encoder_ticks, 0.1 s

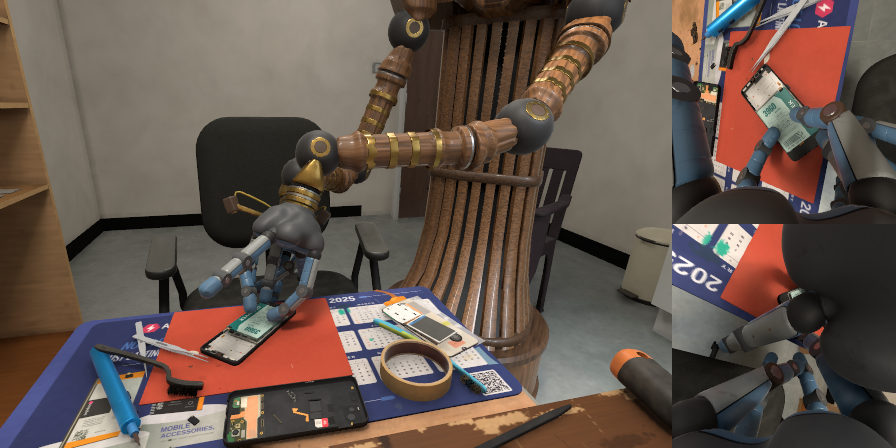R joints 51 19 -62 93 25 -55 71, 810 -192 656, 68 27 -68, 46 -88 12, 0, tips 0 27 161, 32 6 189, -1 36 190, -32 4 190. L joints -8 52 -56 52 16 -67 149, 885 -142 682, 53 -3 -85, 6 -100 7, 25, tips 0 25 179, 146 0 158, 1 -20 176, -146 0 157. Torso joints 245. Camera 1276 240 1006, -81 -50 -31, -53 85 1
2633,2266,1340,3107,2328,1420,2852,0,0,27,161,32,6,189,-1,36,190,-32,4,190,1959,2641,1414,2639,2232,1291,3738,25,0,25,179,146,0,158,1,-20,176,-146,0,157,245

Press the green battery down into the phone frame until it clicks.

2632,2265,1341,3109,2327,1419,2852,0,0,29,159,22,4,186,-1,33,190,-32,4,189,1959,2641,1415,2638,2233,1290,3737,45,0,32,182,146,0,158,-2,-33,182,-146,0,157,244
